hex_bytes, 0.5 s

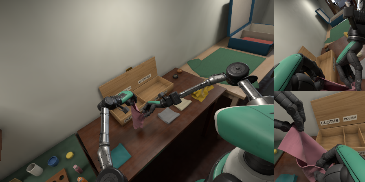R -55 698 564, -63 61 -47, -54 8 84, 0, tips 16 45 122, 22 55 125, 4 54 124, -12 51 122, -28 53 109. L -111 597 584, 22 93 29, -53 36 -77, 0, tips 15 -47 121, 21 -58 125, 4 -55 124, -12 -53 122, -28 -55 109. Base. Camera 1692, -10 65 75, 99 15 0

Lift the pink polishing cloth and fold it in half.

86C8026298DB590523FFF8008008008008008008008008008008008008008008007CD9508CF7DB7AF748FFF800800800800800800800800800800800800800800800800800800
